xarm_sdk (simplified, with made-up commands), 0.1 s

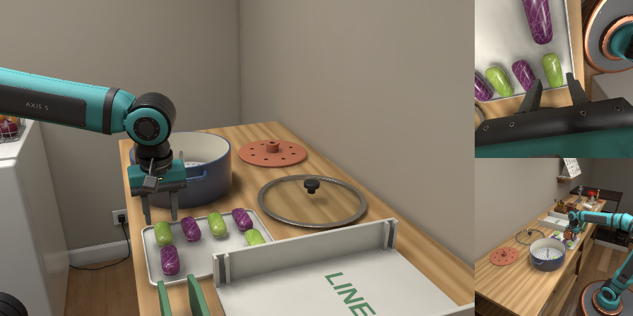R 443 -208 927, 2 9 -100, -97 25 0, 44. Camera 192 -942 1381, 48 79 -39, 85 -53 -2
arm.set_servo_cartesian([442.9, -207.7, 926.6, 179.9, 5.4, -104.5])
arm.set_gripper_position(340)

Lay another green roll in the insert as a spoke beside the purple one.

arm.set_servo_cartesian([442.6, -207.8, 920.2, 179.9, 5.2, -104.5])
